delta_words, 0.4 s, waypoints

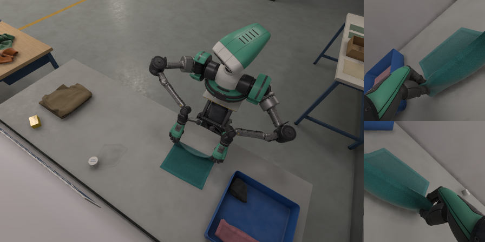R 29 1084 598, 0 100 3, -50 3 -86, 0, tips 16 44 122, 21 58 125, 4 56 124, -13 54 122, -27 56 110. L 257 1086 472, 1 100 2, 50 -2 87, 0, tips 17 -42 126, 23 -55 127, 4 -47 126, -13 -46 121, -28 -49 110. Base. Camera 1161, 4 82 57, 100 -5 0

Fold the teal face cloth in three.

R left 5 down 3 near 11 tipaway 11 tipright 7t501512495i499492497m500497498l500501500 L left 7 down 6 near 12 tipaway 12 tipright 7t500474490i497518493m500506497l500500500 B500500500
